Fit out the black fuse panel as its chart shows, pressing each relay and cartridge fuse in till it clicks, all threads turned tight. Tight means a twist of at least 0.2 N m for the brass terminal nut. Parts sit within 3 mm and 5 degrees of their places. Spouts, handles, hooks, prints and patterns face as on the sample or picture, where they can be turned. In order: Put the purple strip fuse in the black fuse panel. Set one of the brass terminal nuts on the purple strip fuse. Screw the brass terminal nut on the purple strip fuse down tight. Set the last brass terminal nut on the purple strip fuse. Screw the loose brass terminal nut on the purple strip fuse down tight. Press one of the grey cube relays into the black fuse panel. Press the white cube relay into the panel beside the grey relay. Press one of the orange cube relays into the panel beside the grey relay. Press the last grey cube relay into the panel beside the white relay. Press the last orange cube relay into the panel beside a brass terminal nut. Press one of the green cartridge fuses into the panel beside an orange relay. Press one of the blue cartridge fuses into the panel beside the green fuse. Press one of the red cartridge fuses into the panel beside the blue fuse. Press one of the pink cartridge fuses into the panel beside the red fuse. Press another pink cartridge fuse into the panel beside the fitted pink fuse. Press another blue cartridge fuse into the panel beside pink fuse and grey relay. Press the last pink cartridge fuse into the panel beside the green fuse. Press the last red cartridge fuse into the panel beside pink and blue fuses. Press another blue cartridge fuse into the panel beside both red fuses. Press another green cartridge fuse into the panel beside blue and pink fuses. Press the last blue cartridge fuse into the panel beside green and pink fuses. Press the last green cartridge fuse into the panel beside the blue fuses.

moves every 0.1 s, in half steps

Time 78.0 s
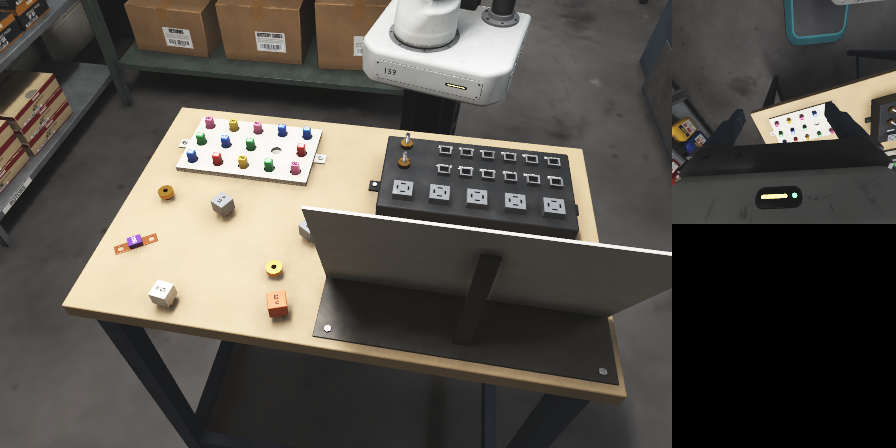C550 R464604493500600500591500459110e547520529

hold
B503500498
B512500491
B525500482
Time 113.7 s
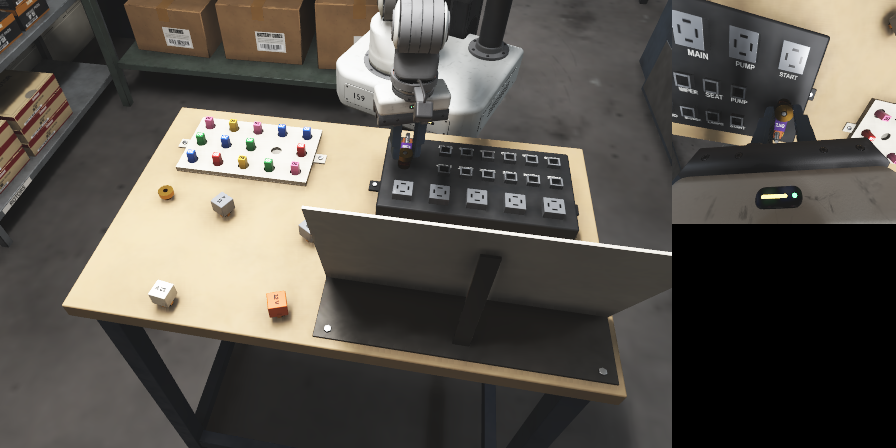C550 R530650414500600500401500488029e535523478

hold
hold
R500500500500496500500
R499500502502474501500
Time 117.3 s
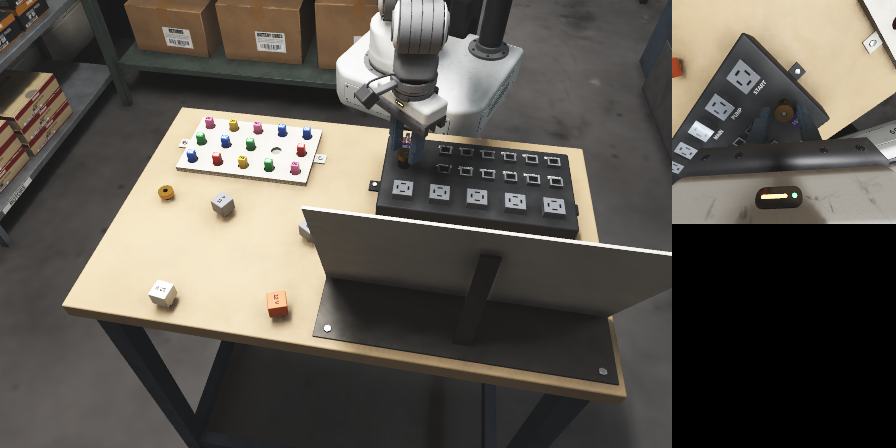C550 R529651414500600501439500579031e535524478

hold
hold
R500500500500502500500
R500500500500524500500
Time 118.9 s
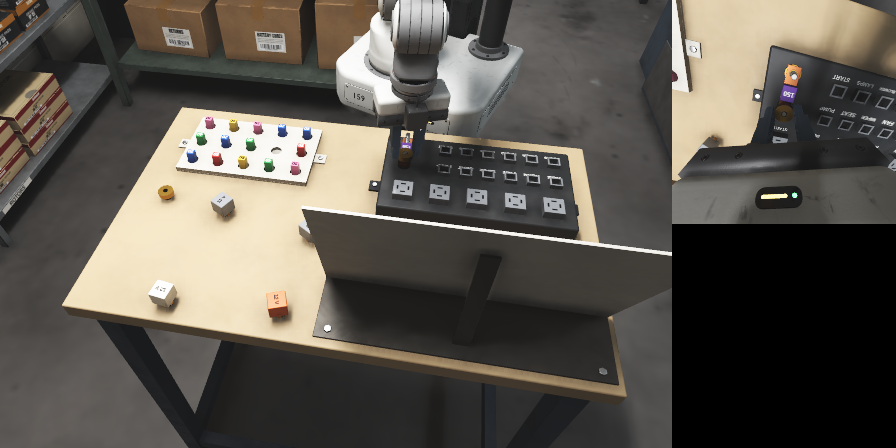C550 R530651415501600501600499503025e535524478

R498500496499616502500
R498500496499616502500
R498500496499616502500
R498500496499616502500
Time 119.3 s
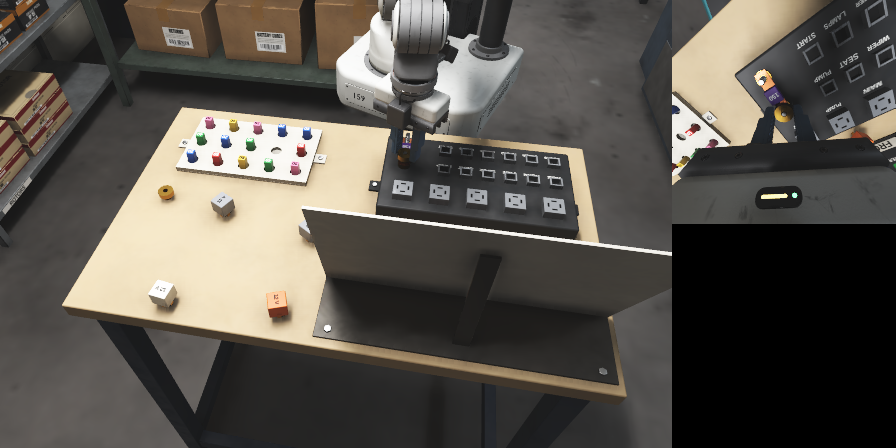C550 R530651414501600500572500430025e535524478

R497500497499616502500
R497500497499616502500
R497500497499616502500
R497500497499616502500
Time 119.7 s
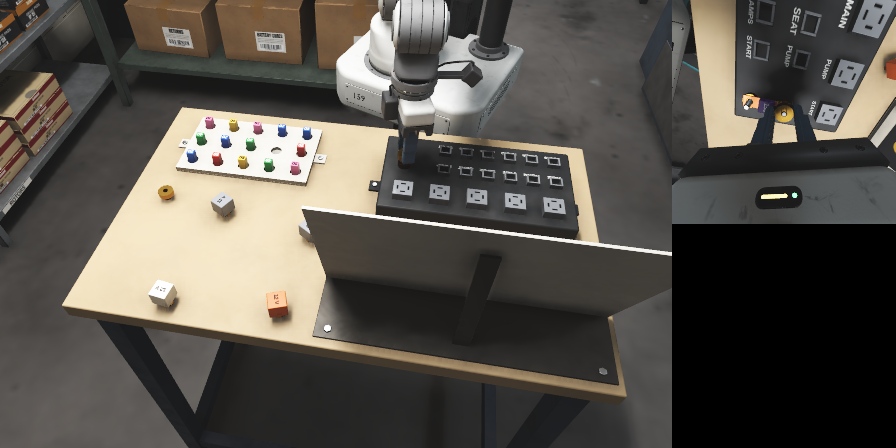C550 R530651414500600500500500400025e535524478

R497500497500616503500
R496500499502616501500
R496500499500616500500
R497500500500616500500
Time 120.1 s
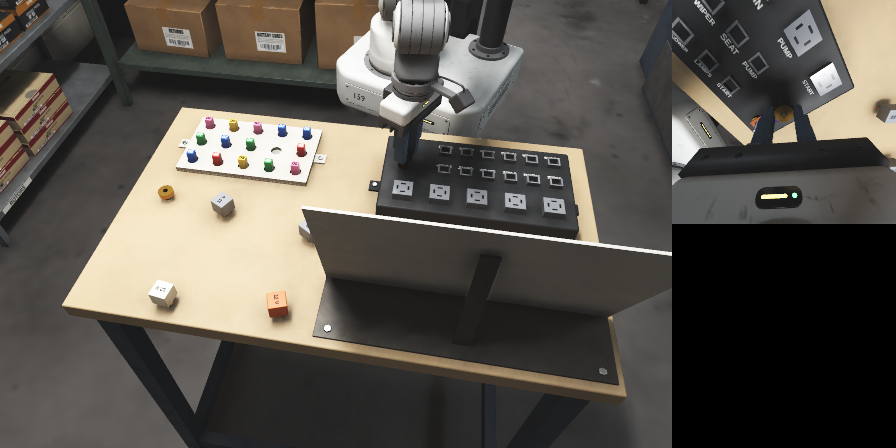C550 R530651414500600500428500430025e535524478

R497500500500614500500
R497500500500596500500
R497500500502572501500
R497500500502540501500
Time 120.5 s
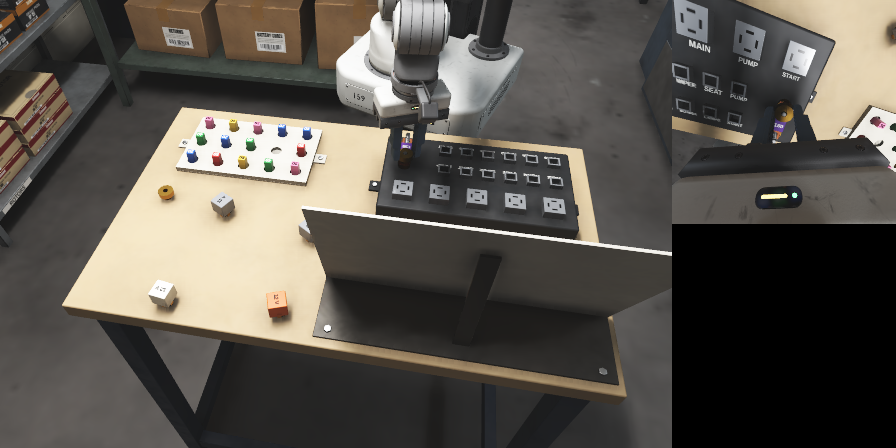C550 R530651414500600500401500484025e535524478

R497500500500516500500
hold
hold
R500500500500500500500
hold
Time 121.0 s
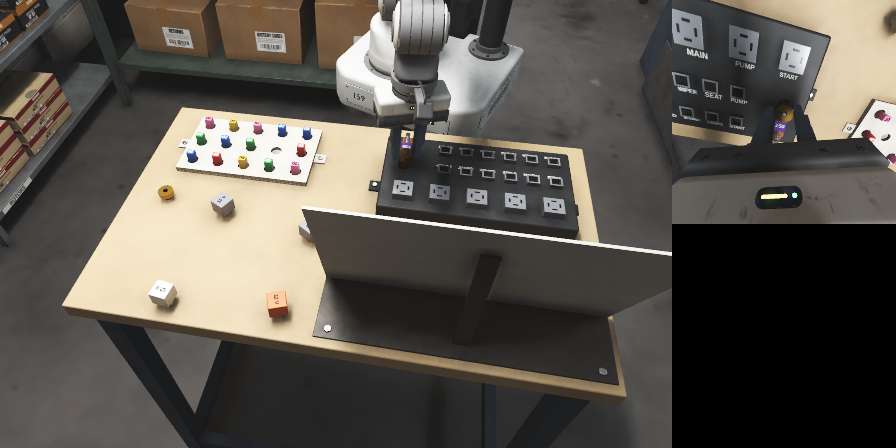C550 R530651414500600500401500487025e535524478

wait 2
R500500500500498500510
R500500500500500500509
R500500500500500500500
hold
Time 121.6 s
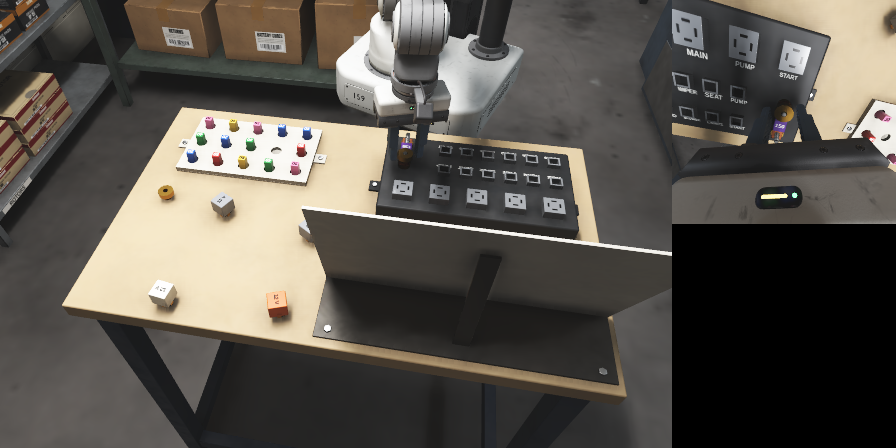C550 R530651414500600500401500487034e535524478

R500500500500492500500
R499500502500468500500
R499498502500440500500
R499498502500414500500
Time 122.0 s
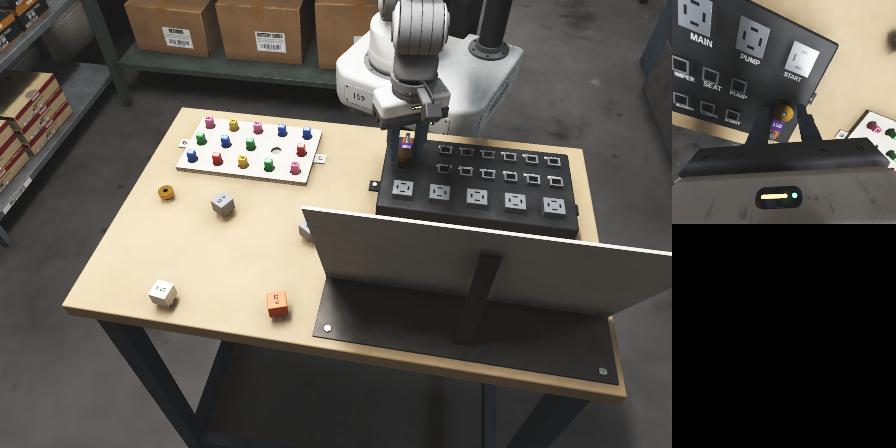C550 R529651414500600500405500467034e535524478

R500500500500398500500
R500500500500390500500
R500500500500386500500
R500500500500386500500
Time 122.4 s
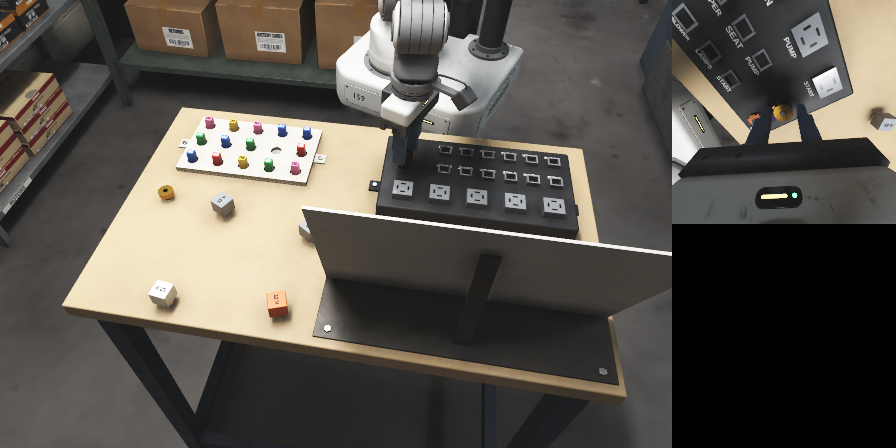C550 R529651414500600500452500412034e535524478

R500500500500388500500
R500500500500388500500
R500500500500388500500
R500500500500386500500
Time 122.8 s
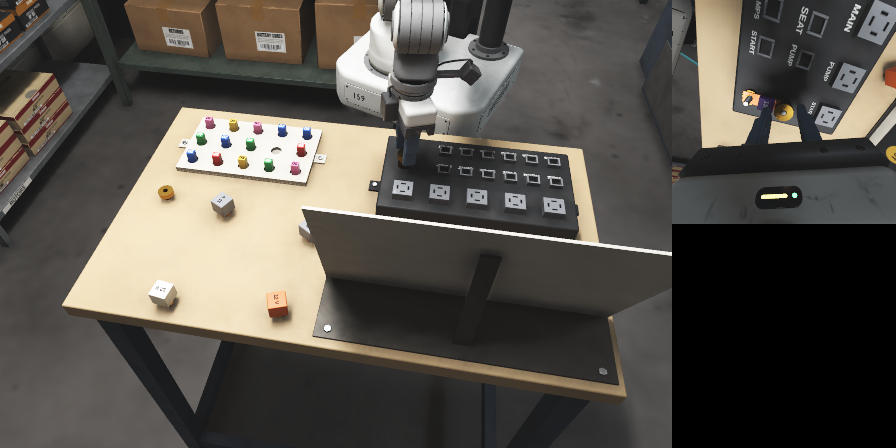C550 R529651414500600500527500404034e535524478

R500500500500386500500
R500498500500388500500
R500498500500388500500
R500500500500388500500
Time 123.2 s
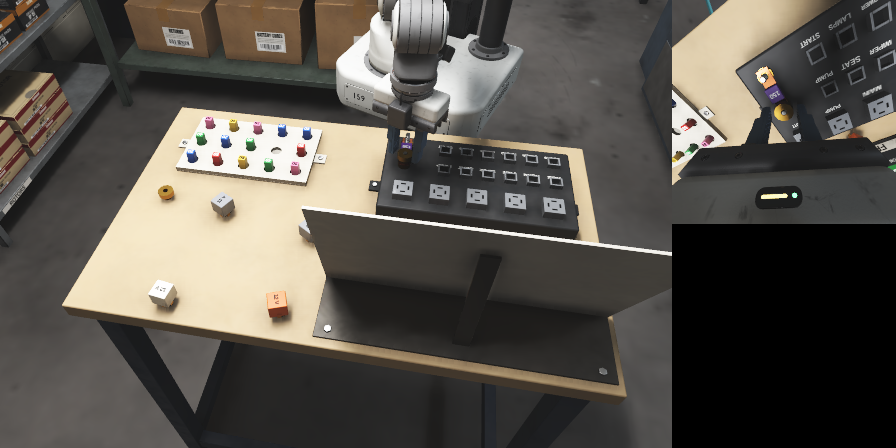C550 R529651414500600499587499450034e535523478

R500500500500386500500
R500500500500386500500
R500500500500388500500
R500500500502388501500
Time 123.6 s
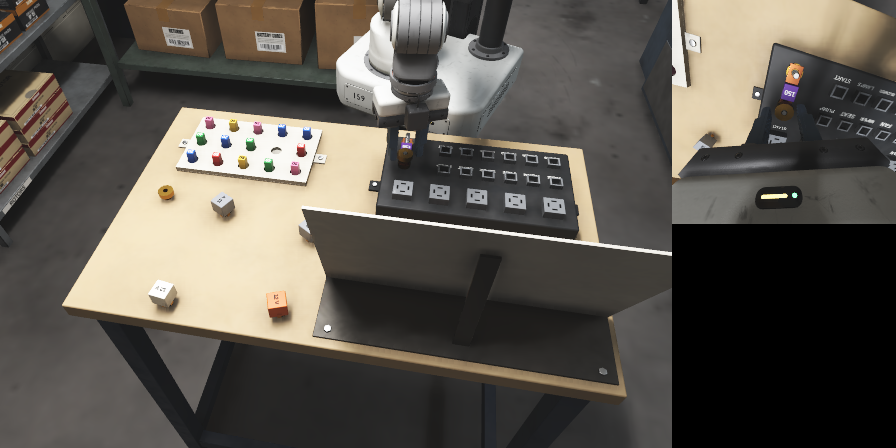C550 R530651414501600500597499526034e534524478

R500500500500388500500
R500500500500386500500
R499500502500386500500
R500500500500386500500
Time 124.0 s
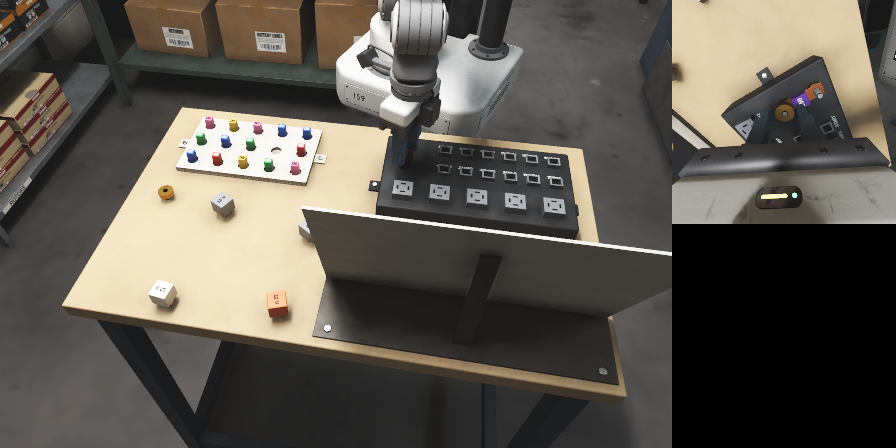C550 R529651414501600500550500586034e534524478

R500500500500394500500
R500498500500414500500
R500498500500440500500
R500500500500468500500
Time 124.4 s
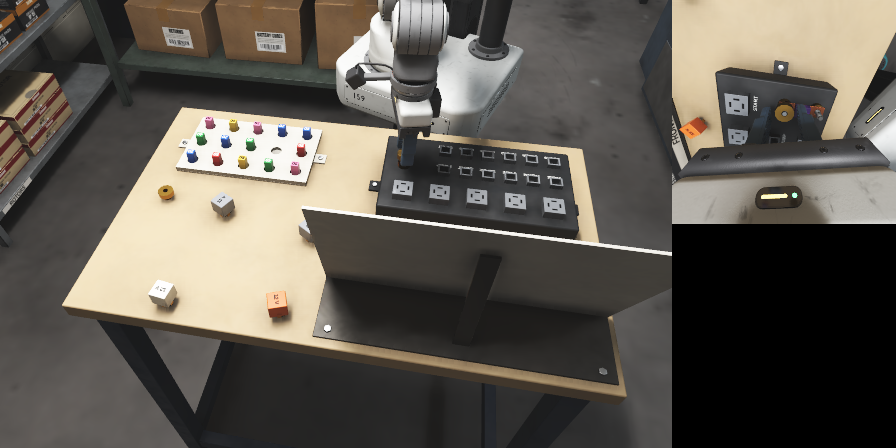C550 R529651414500600501492500600034e534524478

R500500500
hold
R500498500500500500466
R500500500
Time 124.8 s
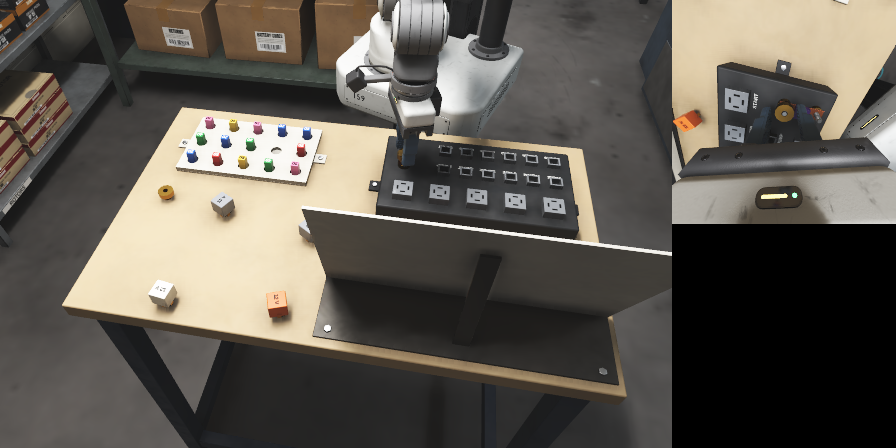C550 R529651414500600501487499599034e535524478

hold
hold
hold
hold
R501500498500506500500
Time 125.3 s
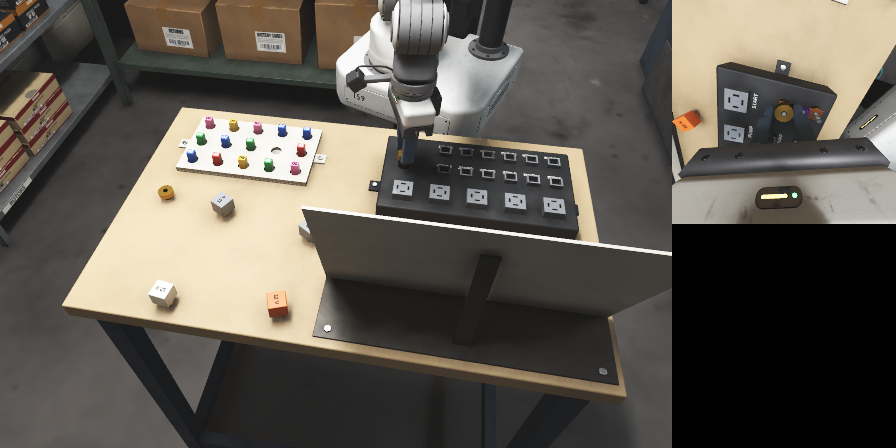C550 R529651414500600501487499599025e535524478

R501500498499530502500
R501500498499558502500
R501500498498586499500
R501500498498602499500
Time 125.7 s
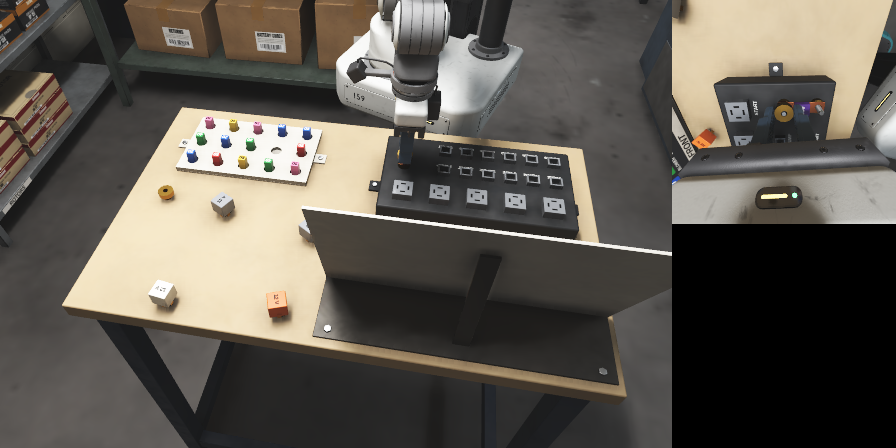C550 R529651414500600501521499598025e535524478

R501500498498610499500
R500500497499610502500
R500500497499612502500
R500500497499612502500
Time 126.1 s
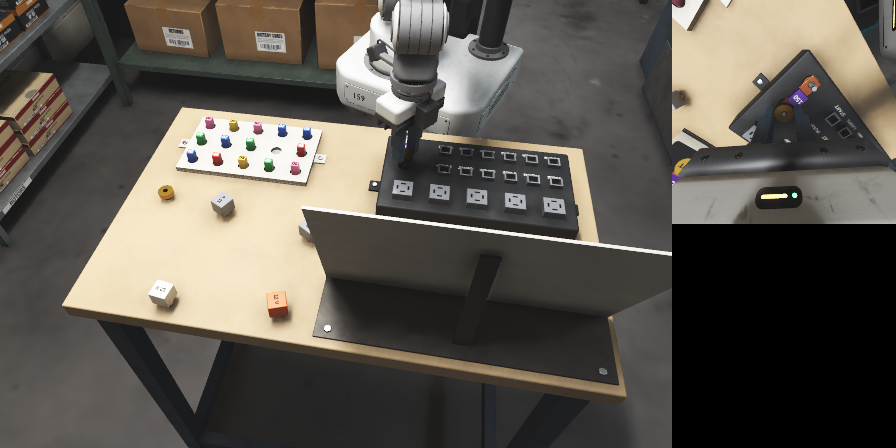C550 R530651414500600501582499557025e535524478

R500500497497612500500
R500500497497612500500
R500500497499612502500
R500500497499610502500
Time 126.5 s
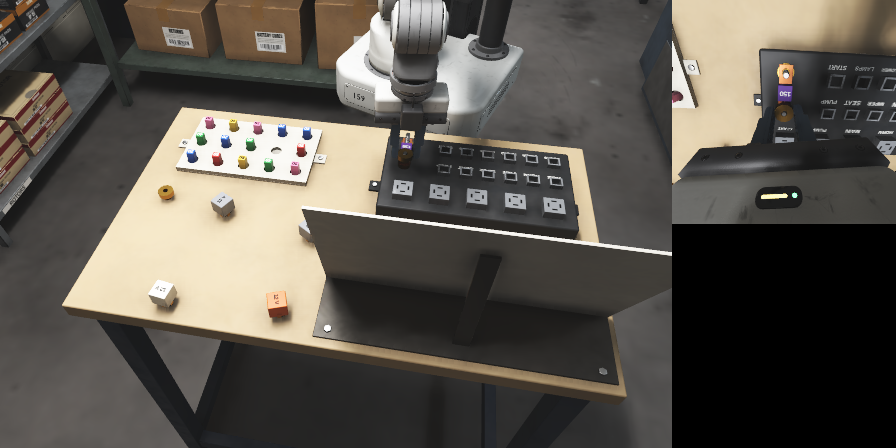C550 R530651414501600500599499485025e534524478

R498500496499610502500
R498500496499612502500
R498500496499612502500
R497500497499612502500
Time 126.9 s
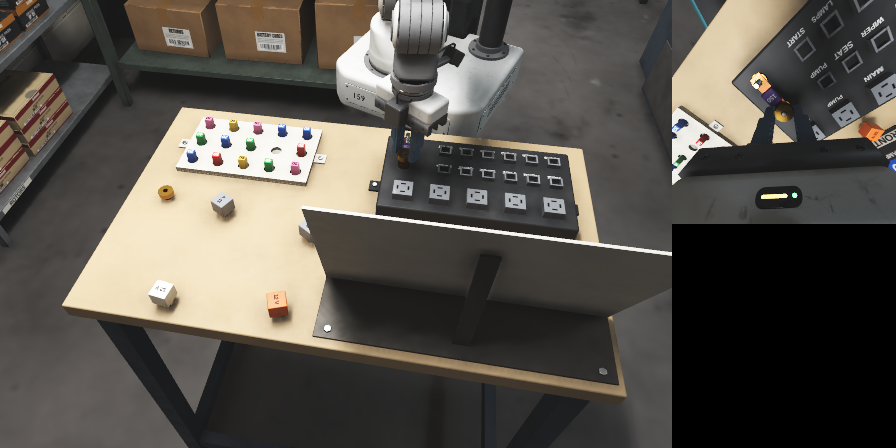C550 R530651414501600500561499421025e535524478

R497500497499610502500
R497500497500604503500
R497500497502580501500
R497500497500554500500
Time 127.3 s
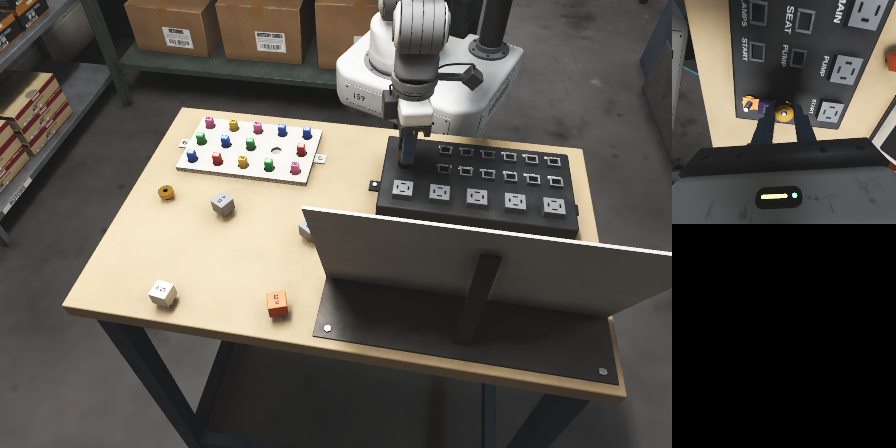C550 R530651414500600500498500400025e535524478

R497500497500538500500
R497500497499536502500
R497500497499536502500
R497500497499536502500
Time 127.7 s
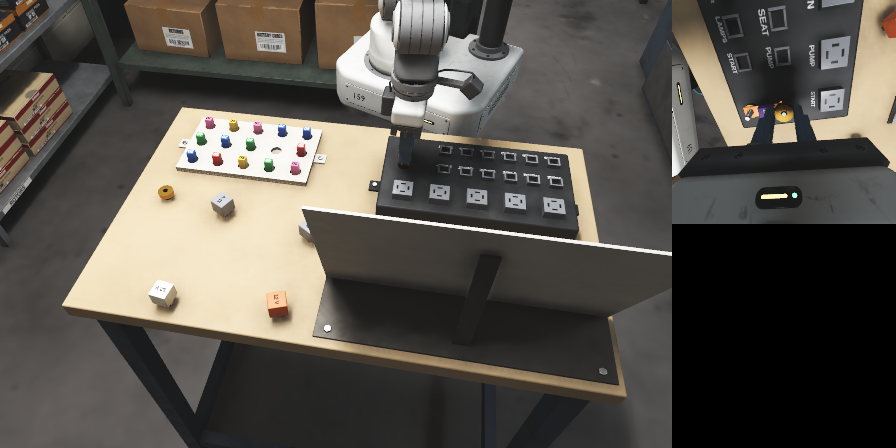C550 R530651414500600500473500404025e535524478

R497500497500534500500
R497500497500534500500
R498500499499536502500
R498500499499534502500
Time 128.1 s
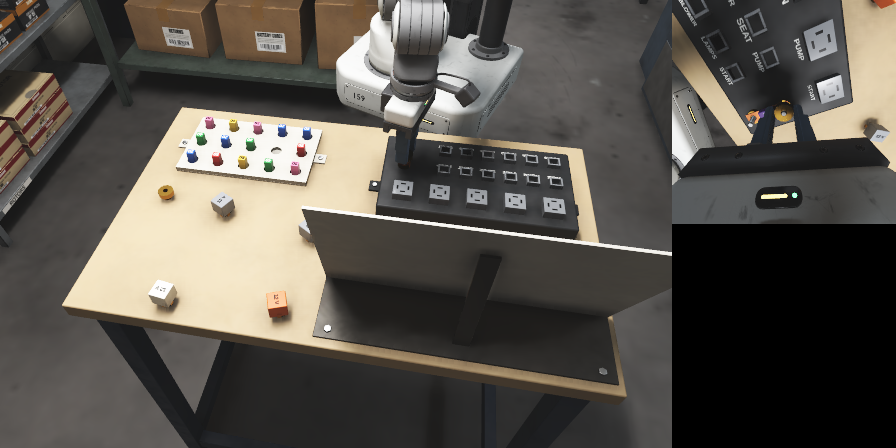C550 R530651414500600500452500412025e535524478

R498500499499526502500
R498500499500518500500
R498500499500512500500
R498500499500510500500
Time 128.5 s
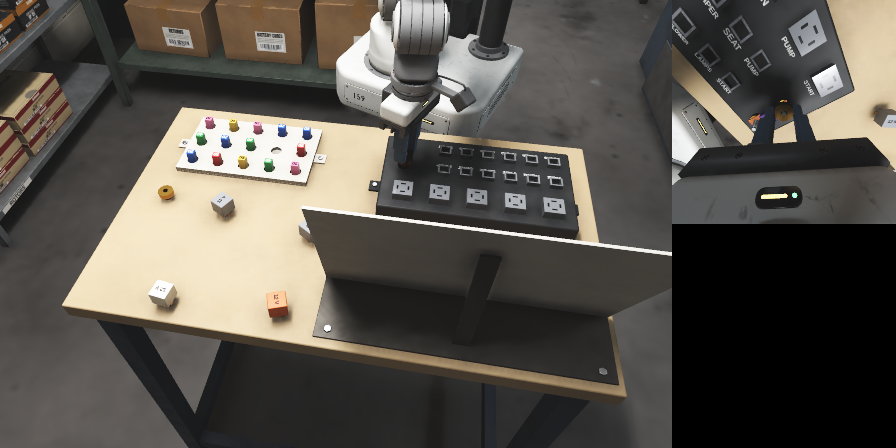C550 R530651414500600500439500421024e535524478

R500500497500510500500
R500500497499514502500
R500500497499522502500
R500500497499528502500
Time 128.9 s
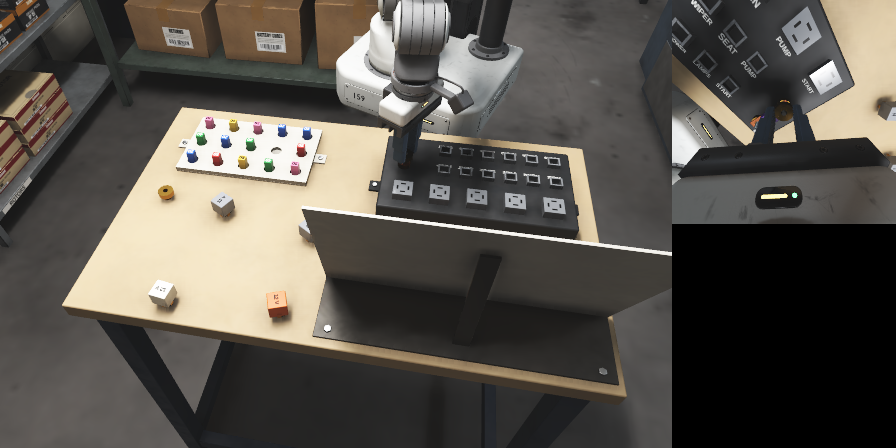C550 R530651414500600500432500426024e535524478

R500500500500500500500
hold
hold
hold
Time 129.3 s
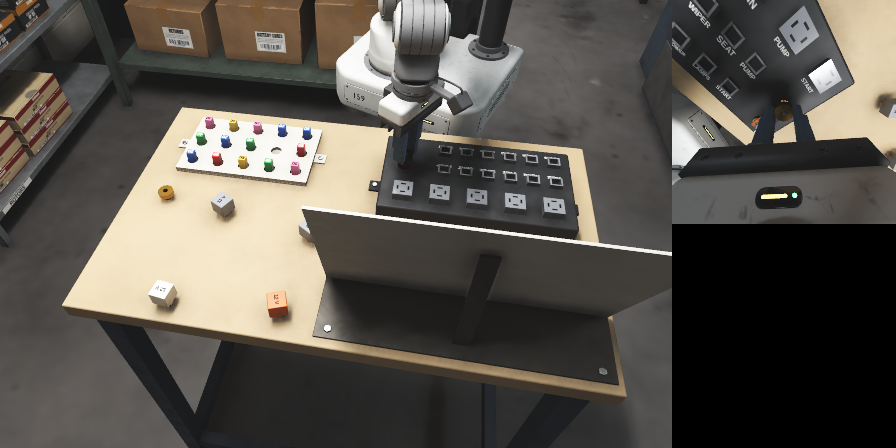C550 R530651414499600500432500427024e535524478

hold
R500500500500502500500
R498500499500512500500
R498500499500524500500
R498500499500522500500
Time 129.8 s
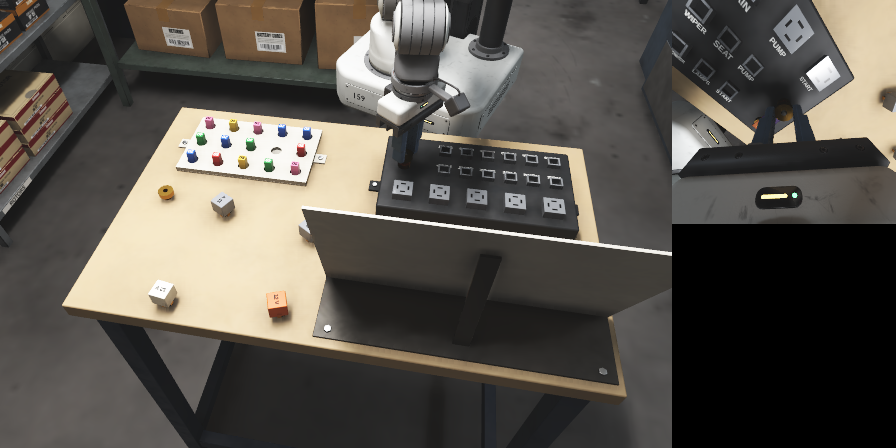C550 R530651414500600501426500433024e535524478

hold
hold
R498500499500502500510
hold
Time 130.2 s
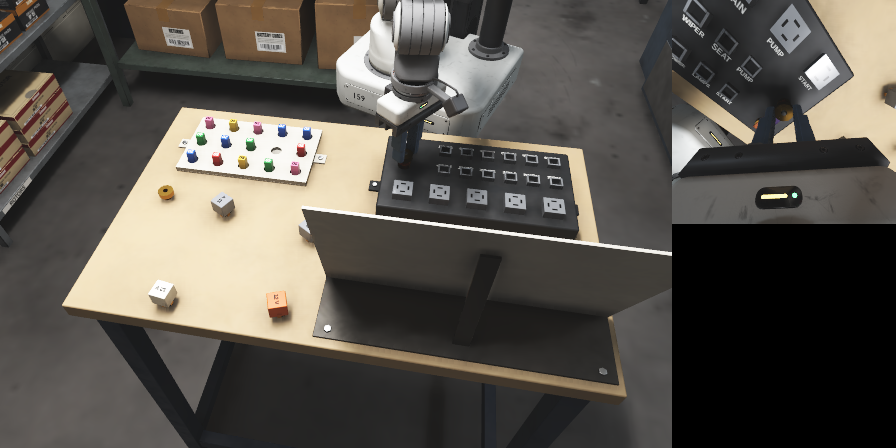C550 R530651414500600501425500434024e535524478

hold
R498500499500502500500
R500496500
R492478501500500500500
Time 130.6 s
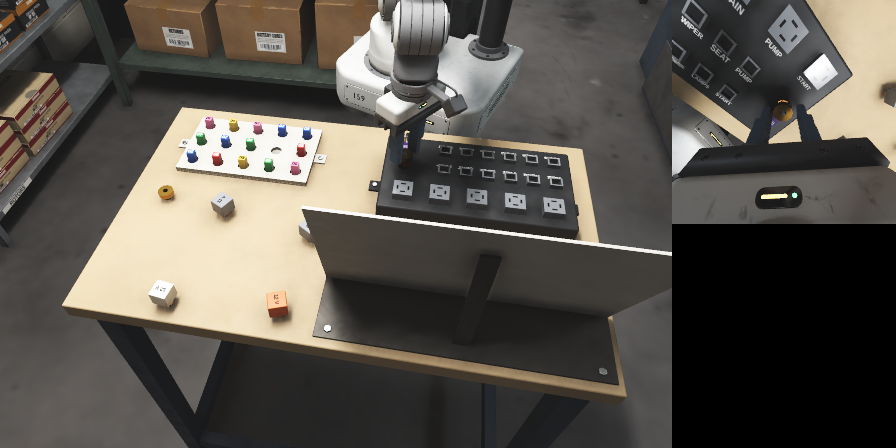C550 R529651414500600501424500435034e535524478

R477462500500496500506
R443466497500488500500
R411486495500478500500
R389504495500472500500
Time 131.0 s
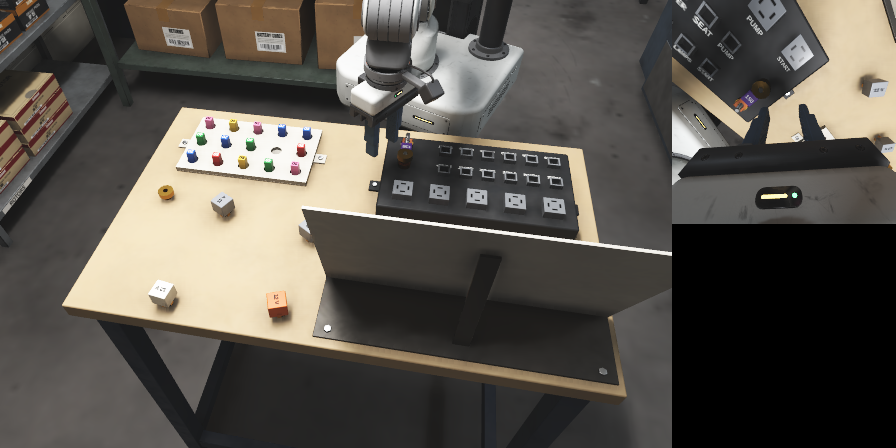C550 R516645413500600500431500427040e532523481

R383512492500468500500
R381516494502466501500
R381518494502466501500
R381518494499466502500
